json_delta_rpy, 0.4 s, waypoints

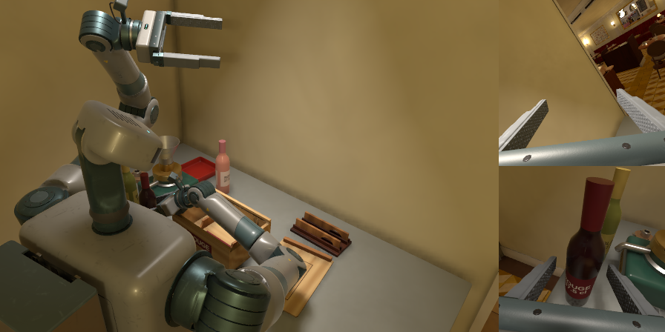R 469 355 105, -6 86 -50, 100 7 -1, 94. L 438 36 713, 54 -84 -7, -77 -47 -42, 128. Base. Camera -282 -459 894, 76 42 -50, 50 -87 3

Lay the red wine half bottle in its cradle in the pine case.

{"right": {"position": {"x": -0.4, "y": 6.9, "z": -4.5}, "rotation": {"roll": 0.0, "pitch": -0.1, "yaw": -0.2}}, "left": {"position": {"x": 0.0, "y": -0.6, "z": 0.0}, "rotation": {"roll": 0.1, "pitch": 0.0, "yaw": 0.0}}}
